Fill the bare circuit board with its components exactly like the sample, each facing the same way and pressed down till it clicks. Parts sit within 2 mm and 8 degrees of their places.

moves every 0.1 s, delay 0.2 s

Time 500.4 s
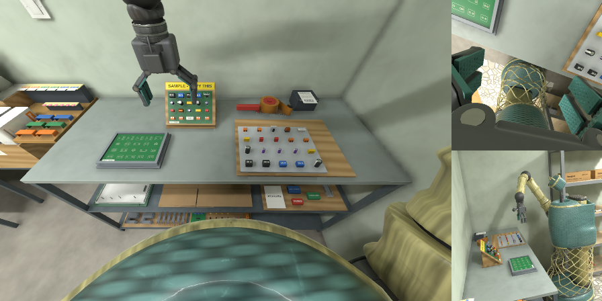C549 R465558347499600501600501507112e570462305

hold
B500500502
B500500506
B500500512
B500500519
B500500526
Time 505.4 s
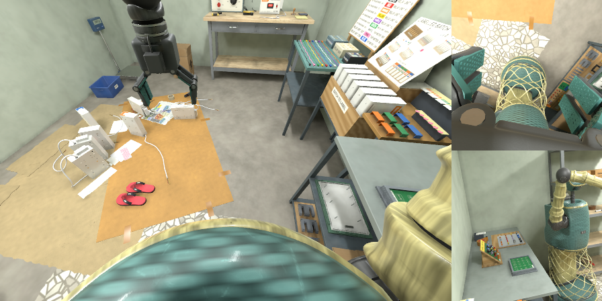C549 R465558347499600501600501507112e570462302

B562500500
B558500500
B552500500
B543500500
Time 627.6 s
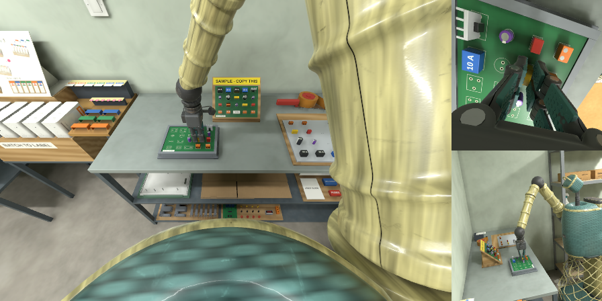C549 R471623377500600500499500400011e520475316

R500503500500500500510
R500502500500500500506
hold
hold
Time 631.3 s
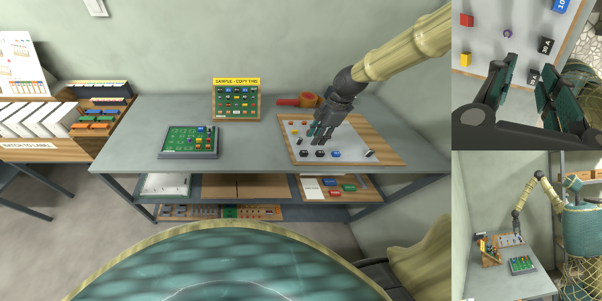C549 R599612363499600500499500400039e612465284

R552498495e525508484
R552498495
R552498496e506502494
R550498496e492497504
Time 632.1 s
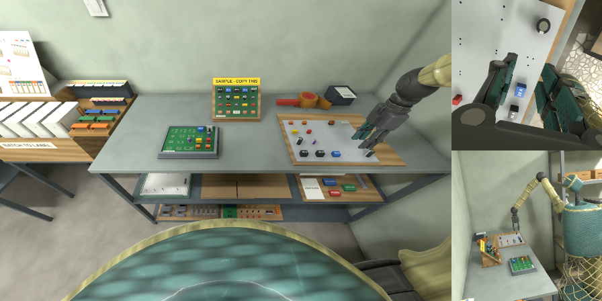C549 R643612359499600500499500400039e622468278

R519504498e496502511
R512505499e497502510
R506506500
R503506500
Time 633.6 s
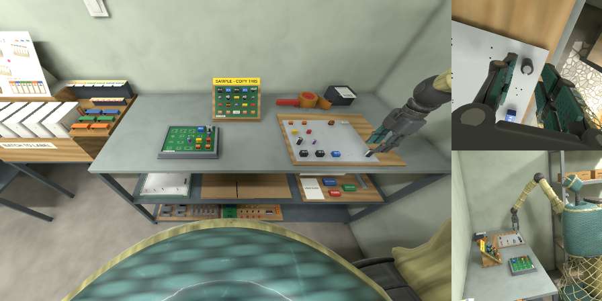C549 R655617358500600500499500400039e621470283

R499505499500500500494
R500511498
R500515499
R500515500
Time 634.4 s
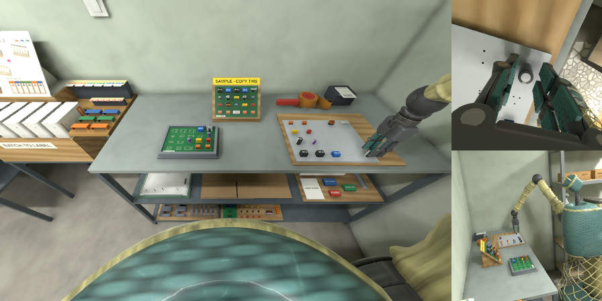C549 R655624357500600500499500400033e623473288

R499499500500499500468
hold
R499499500
hold
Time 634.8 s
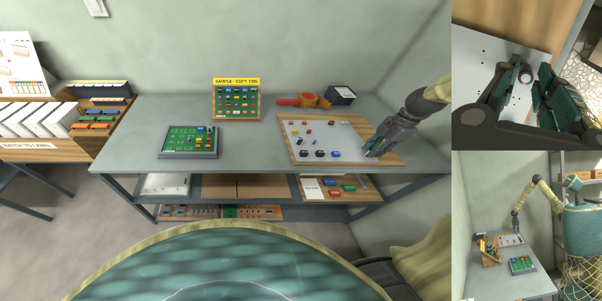C549 R655625357500600500500500400019e623473288

hold
R500499499
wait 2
R500495500
R499490500
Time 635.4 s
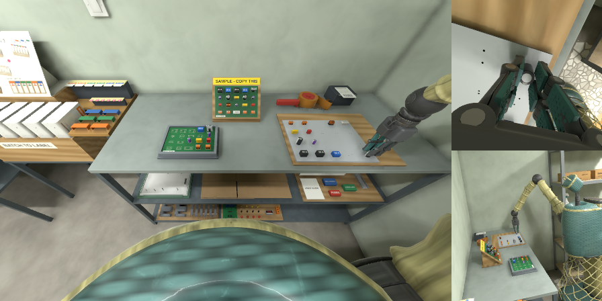C549 R655625357499600500500500400018e624473288

R498483499e495492491
R496478500e493490488
R490475502e489488489
R483475504e484487491
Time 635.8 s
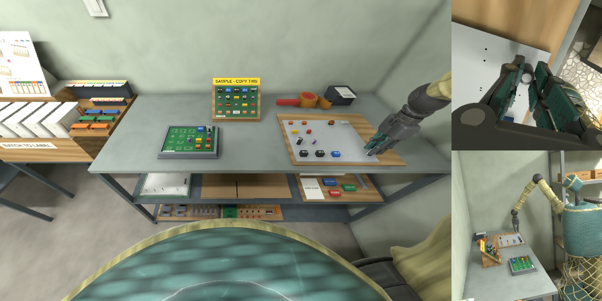C549 R655620357500600500500500400018e621470284

R474477505e480486494
R465482505e477487497
R457489506e475488502
R451495507e473490506
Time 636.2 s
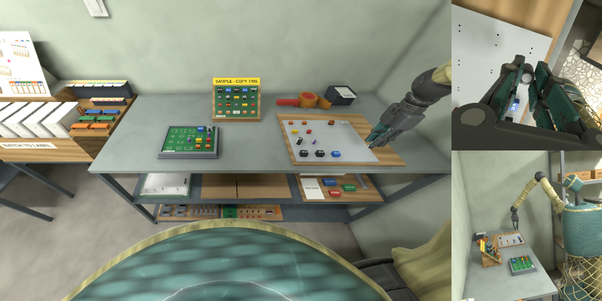C549 R646610359500600500500500400018e612464282

R448498508e472491509
R446499508e472492510
R445500509e472493511
R445500509e472494510
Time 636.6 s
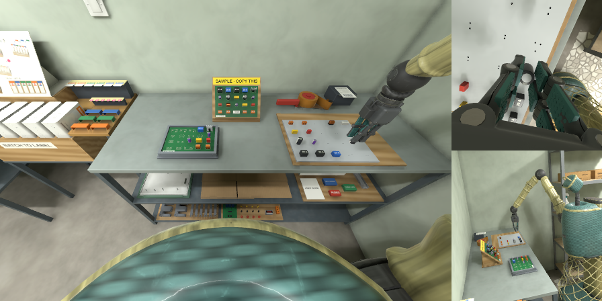C549 R627607362500600500500500400018e602461284

R445500509e471495510
R445500508e471496510
R446500508e471497509
R446500509e471498509
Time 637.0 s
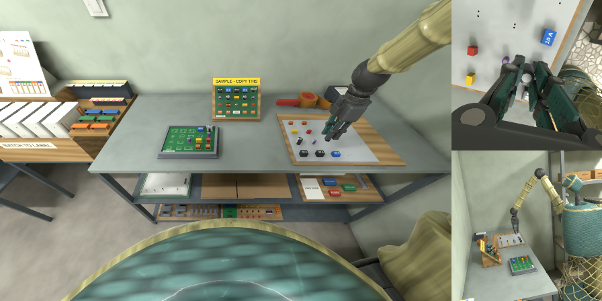C549 R603607366500600500500500400018e588458290

R446500509e471499509
R445500509e470499508
R445499508e470500507
R446499508e470501507
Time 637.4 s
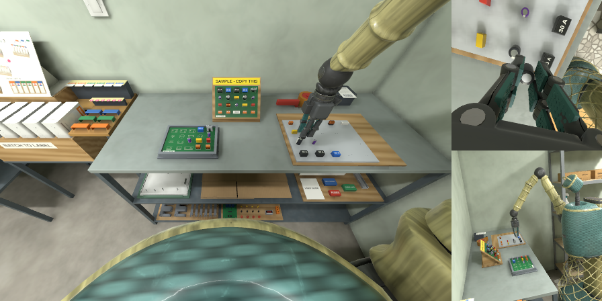C549 R577608370501600500500500400018e570457295

R446500509e470502507
R446500509e470503507
R445499509e470503506
R445499509e470504506
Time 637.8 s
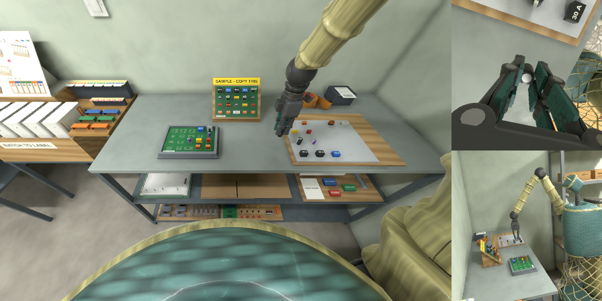C549 R553608373501600500500500400018e554457298

R445500509e470506506
R446500509e470506505
R446499509e469507505
R445499508e470508505
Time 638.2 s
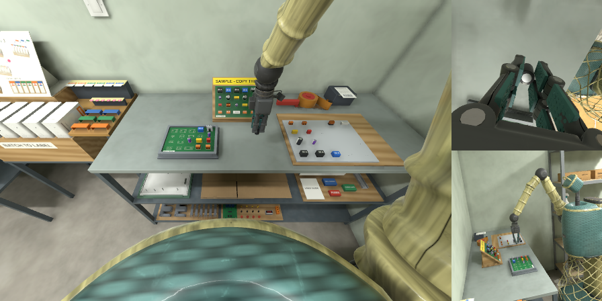C549 R529608377501600500500500400018e539460300

R445500509e470509504
R446500509e470510504
R447500508e473510505
R448500508e484510509
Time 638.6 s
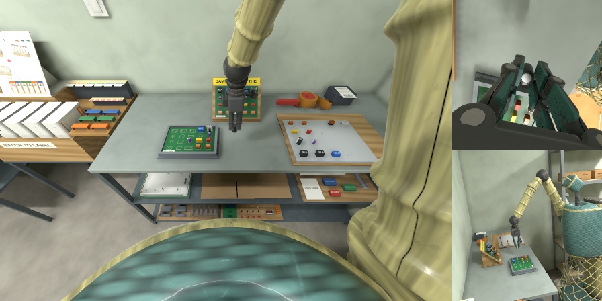C549 R505608381501600500500500400018e525464302

R452500508e496510514
R458500507e499510515
R465501506e499509514
R471503504e499509513
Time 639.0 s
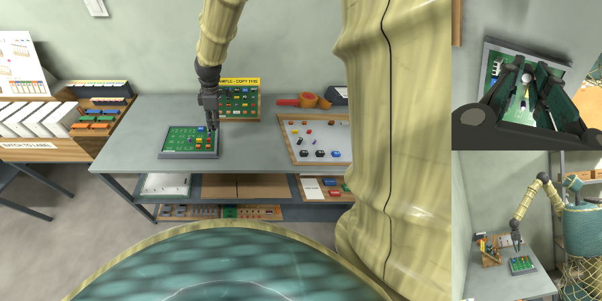C549 R484608384501600500500500400018e519468307

R479505503e498508510
R486505502
R493504501
R497504500
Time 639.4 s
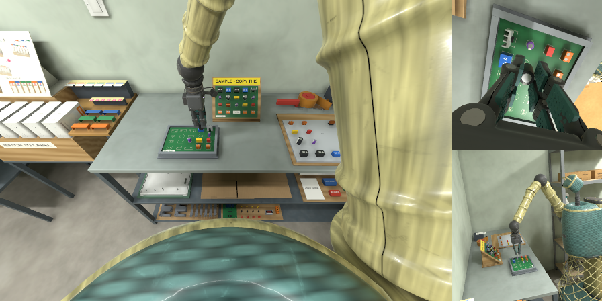C549 R473609386500600500500500400018e518471310

R499504500
R500503500
R501500500
R501499500
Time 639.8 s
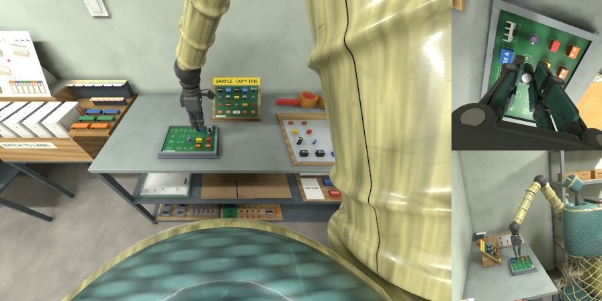C549 R471611386500600500500500400018e516473312

hold
hold
hold
hold
hold
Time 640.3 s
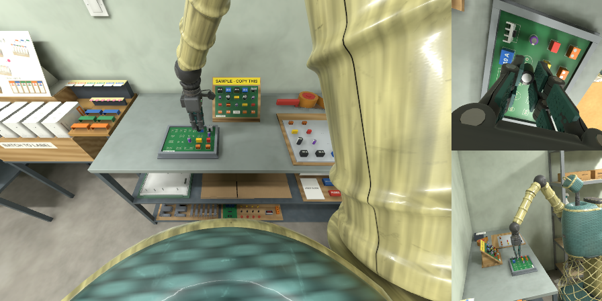C549 R471611386500600500500500400018e517473312

R500505500
R500511500
R500514500e504506511
R500513500e510506515
R500511500e506506511
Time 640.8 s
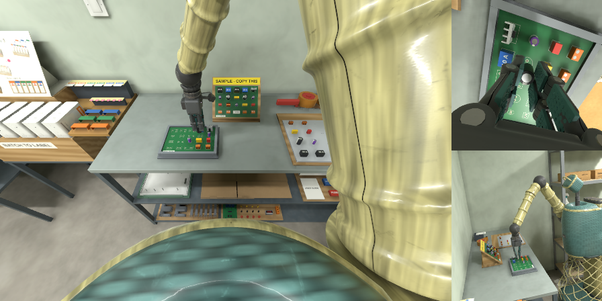C549 R471615387500600500500500400018e516474313

R499508499e501505505
R499506499
R500505499
hold
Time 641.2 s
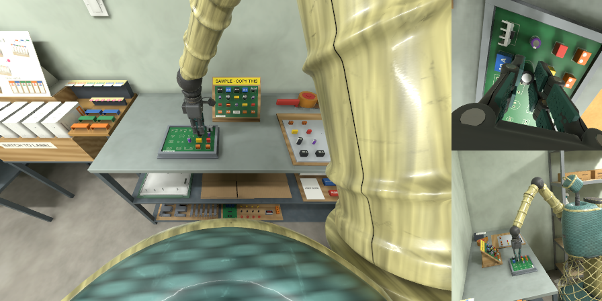C549 R471619387500600500500500400018e518477318

R500501500
hold
hold
hold
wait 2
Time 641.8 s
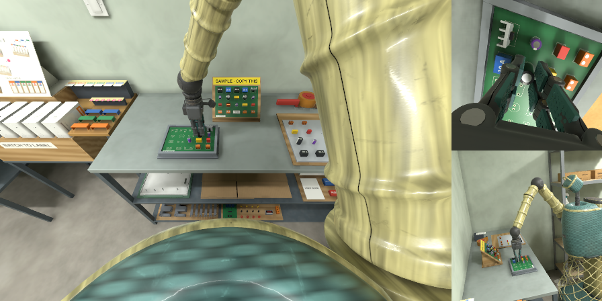C549 R471621387500600500500500400018e518477318

hold
R501499500
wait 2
R500500500
hold
R500502500
R500505500
R500509500
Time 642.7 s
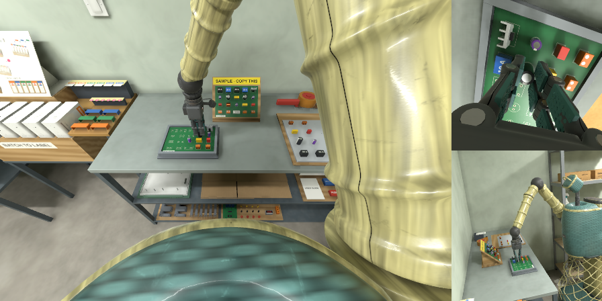C549 R471621387500600500500500400018e518477318

R500512500
R500512500
hold
R500509500
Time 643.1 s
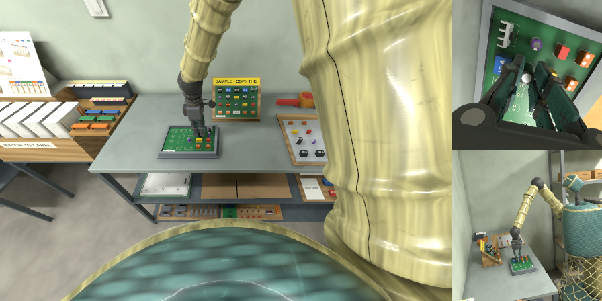C549 R471621387500600500500500400018e517478319

R500504500
R500500500
R500497500
R500495500
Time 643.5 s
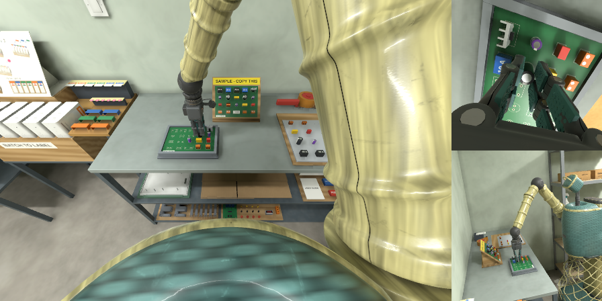C549 R471621387500600500500500400018e517477318

hold
hold
hold
R500501500
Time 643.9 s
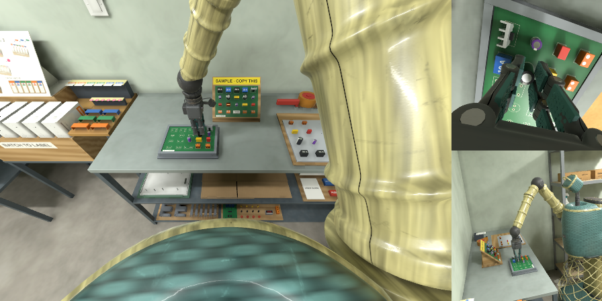C549 R471620387500600500500500400018e518477318

R500503500500500500510
R500502500500500500507
hold
hold
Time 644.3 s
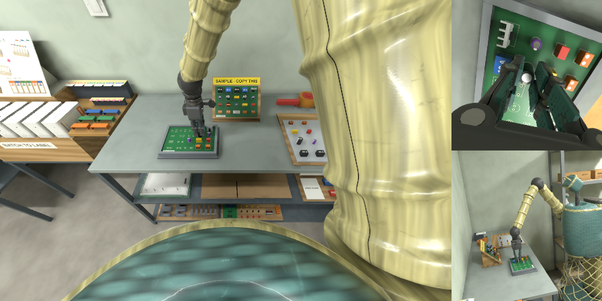C549 R471621387500600500500500400026e517477318

hold
R500497500
R500494500
R500491499
R500489500
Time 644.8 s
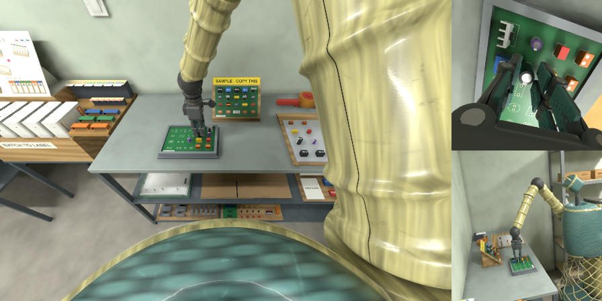C549 R471620387500600500500500400025e518477317

R503487501e509494497
R509486501500500500505
R517487503
R525489505
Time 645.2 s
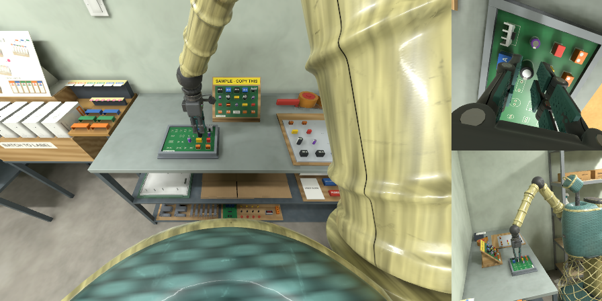C549 R472616387500600500500500400025e520475316

R534494507
R543497508
R549498509e533495505
R553498510e537496505
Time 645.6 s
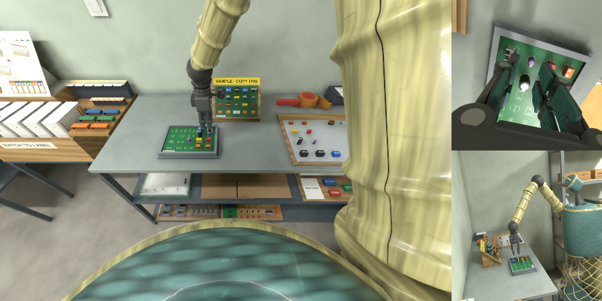C549 R485612389500600500500500400030e531471315

R554499510e535497504
R554499509e534498503
R554498510e534499502
R555499510e534500501
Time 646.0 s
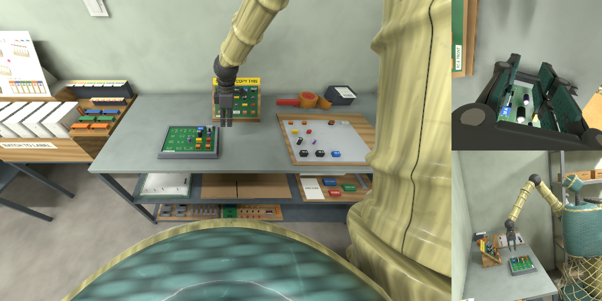C549 R508612393499600500500500400030e547470317

R555499510e533501501
R554499509e533501501
R553499509500501499500e533502501
R553499510e532504500
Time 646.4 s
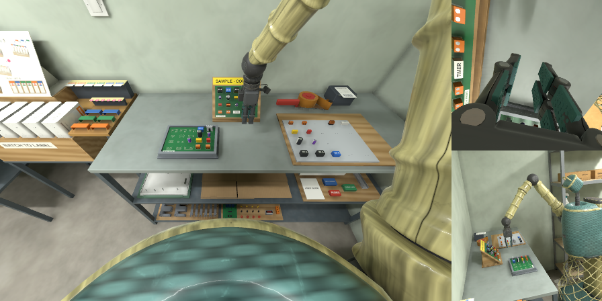C549 R532611398499600500500500400030e563470318

R554499510e532505499
R554499510e532505499
R554499510e532506499
R553499510e531508499
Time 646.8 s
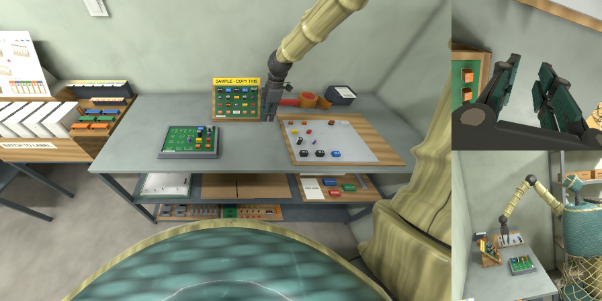C549 R553612401499600500499500400030e575471318

R553499510e530508498
R551499509e528509498
R547499509e526509499
R542500508e523509500
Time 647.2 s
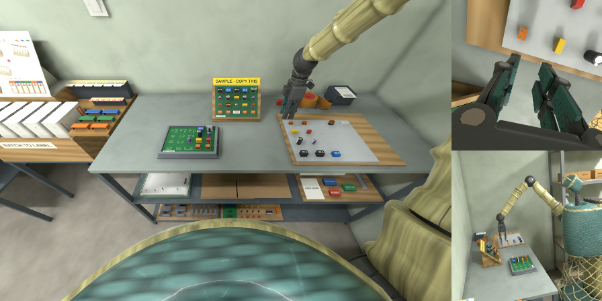C549 R580612406499600500499500400030e593476317

R535503507
R528507505
R520510504
R513512502
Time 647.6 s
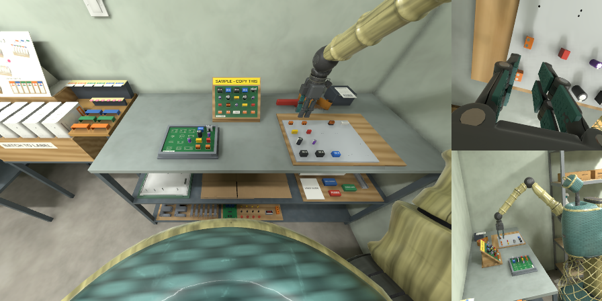C549 R598613410499600500499500400030e602480317

R507511501
R503510500
R501507500
R500505500
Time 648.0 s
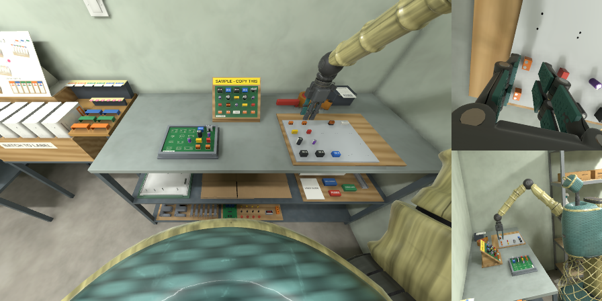C549 R603618410500600500499500400030e604482319

R498502500
R498500500
hold
hold
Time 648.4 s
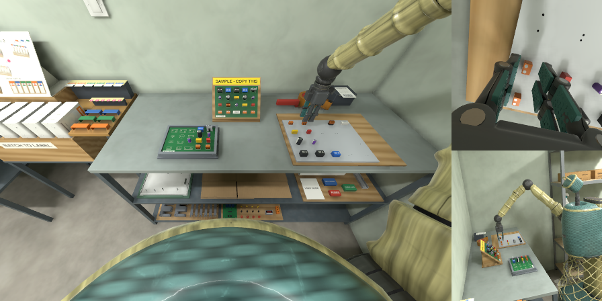C549 R603620411500600500499500400030e604484320

R501505500500500500494e504504502
R501510500e505506504
R501512500
R500511499
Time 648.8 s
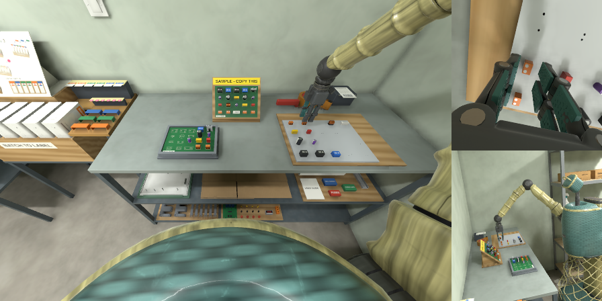C549 R604622411500600500499500400025e605485322

R500508499
R500505499
hold
hold
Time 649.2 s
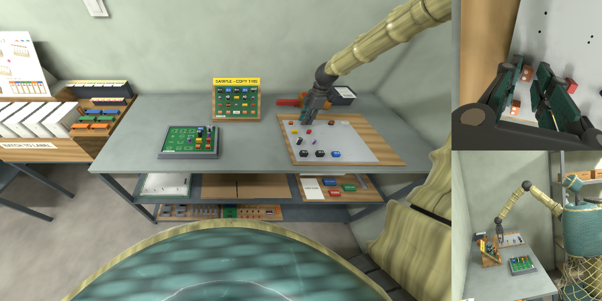C549 R604627411500600500499500400024e605487323

R500498500500500500476
hold
R499499500
hold
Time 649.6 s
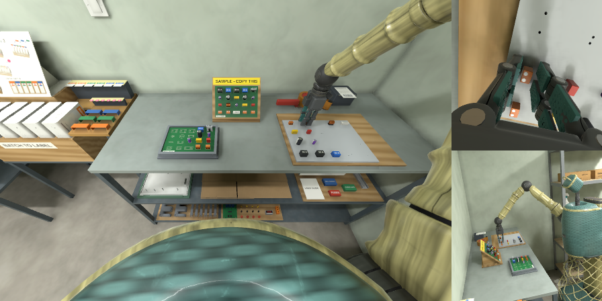C549 R604627410500600500499500400020e605487323

hold
hold
R500496500
R499491500
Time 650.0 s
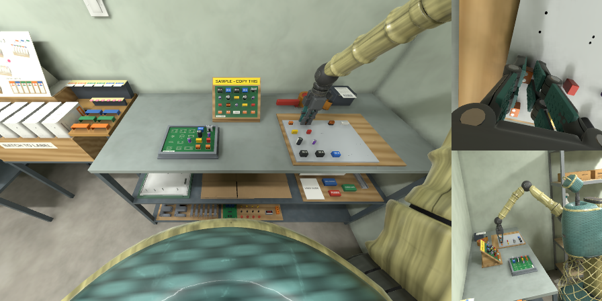C549 R604627410500600500499500400013e605487323

R498484500
R497479499
R491477497e497488489
R484476495e493487488
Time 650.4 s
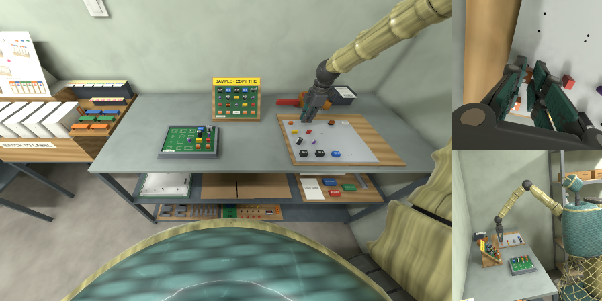C549 R603621410500600500499500400013e604484321

R476479493e486485489
R467482491e482485491
R459489488e477485495
R453495486e473487497
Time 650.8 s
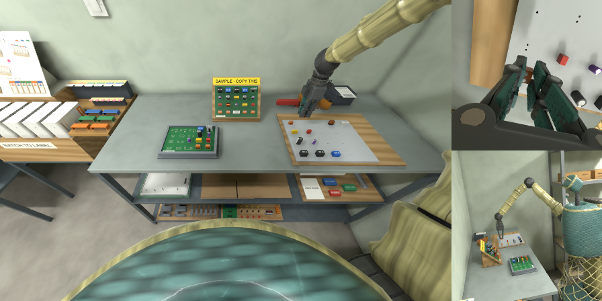C549 R593612408500600500499500400013e599477316

R449498486e472489499
R448499486e471490499
R448499486e470490499
R448499486e470492499
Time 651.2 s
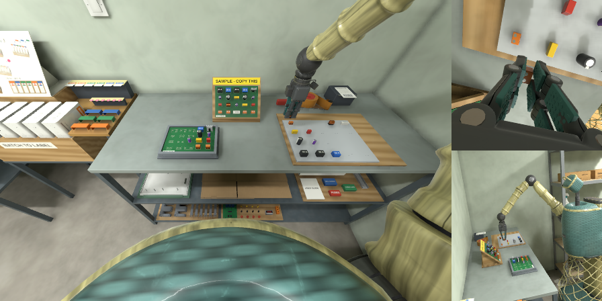C549 R574611402501600500499500400013e589473315

R448499486e469492498
R447500485e469494498
R447500485e469494498
R448500485e469495498
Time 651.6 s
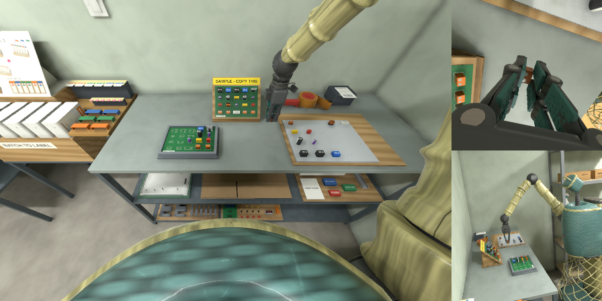C549 R548611395501600500499500400013e570468314

R449500486e469496498
R449500486e469497497
R448499486e469498496
R448499485e468499496
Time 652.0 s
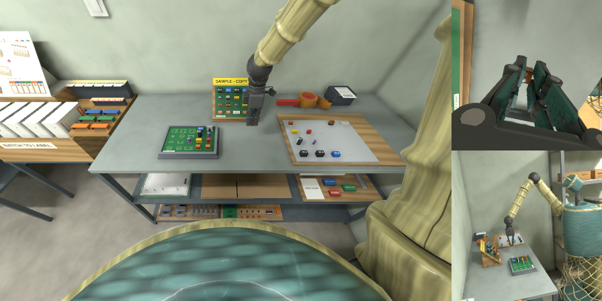C549 R525611389501600500499500400013e555466313

R448500485e468500496
R448500486e469501495
R449500486e469501495
R449499486e469502494
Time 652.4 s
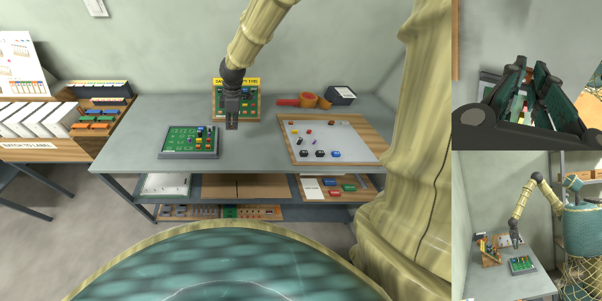C549 R505611383501600500499500400013e544466311

R449499486e469503494
R448500485e469504493
R449499486e469504493
R450500486e477506498
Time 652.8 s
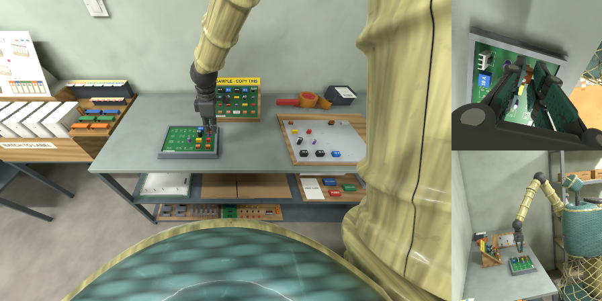C549 R479611376501600500499500400013e525467307

R454500487e486507504
R460501489e491507507
R466502491500499501500e496508510
R473503492e499508511
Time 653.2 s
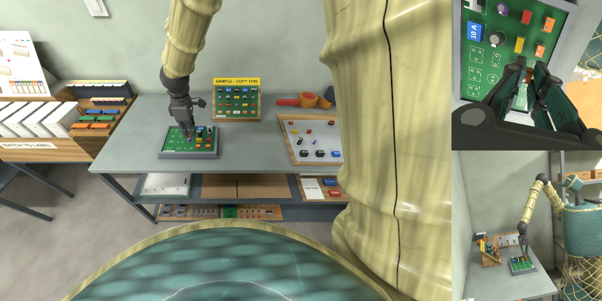C549 R459611371501600500499500400013e516470308

R481504495e500507510
R488505496e499506508
R493505497e499505505
R497504499e498503503
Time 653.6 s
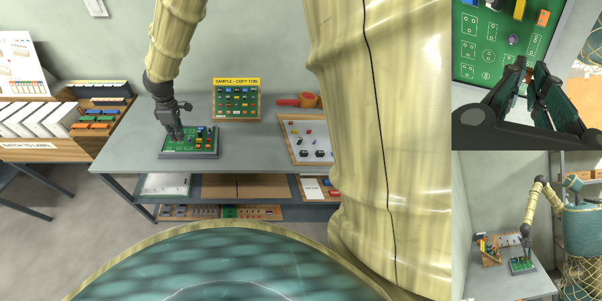C549 R450613368500600500500500400013e515473312

R499503500
R500502500
hold
hold
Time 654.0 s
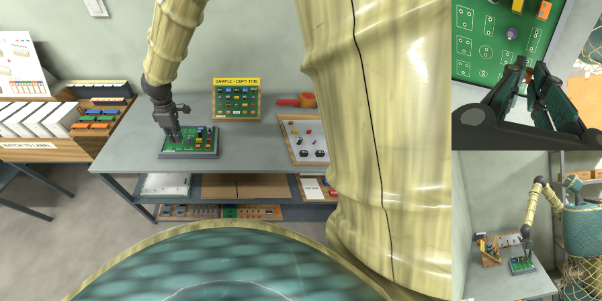C549 R449615368500600500500500400013e515474313

hold
R500500500
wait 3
R500505500e501503505
R500511500e503507511
